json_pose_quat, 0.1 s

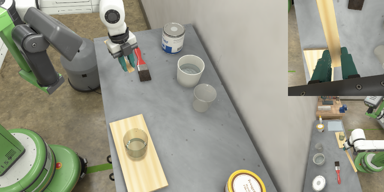R 441 496 203, 20 -1 -98, 46 89 8, 23. Camera 812 27 872, -30 47 -83, 84 54 0
{"arm": {"position": [0.441, 0.496, 0.203], "rotation": [0.100, 0.238, 0.966, 0.019], "gripper": 0.023}}

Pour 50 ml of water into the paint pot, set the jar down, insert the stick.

{"arm": {"position": [0.462, 0.520, 0.217], "rotation": [0.173, 0.199, 0.964, 0.037], "gripper": 0.000}}
